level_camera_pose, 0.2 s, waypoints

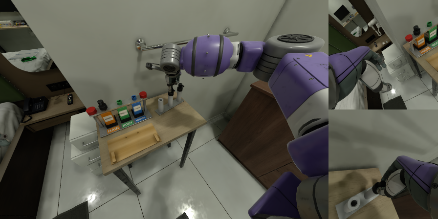R 35 329 491, 0 100 3, 26 -3 96, 8, tips 16 31 125, 15 65 125, 7 44 74, -10 41 66. L -369 233 96, 0 100 1, 48 1 -88, 47, tips 15 -16 125, 24 -78 126, 6 -78 125, -10 -40 66. Base. Head -29 45. Camera 455, 0 70 71, 100 0 0
R509582373500600503526497596008t500500500i500500500m500500500r500500500 L408558274500600501548501412047t500500500i500500500m500500500r500500500 B500500500 E500500

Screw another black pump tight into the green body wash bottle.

R509579373500600503526497596000t500506498i500495498m500500499r500500499 Lt500501500
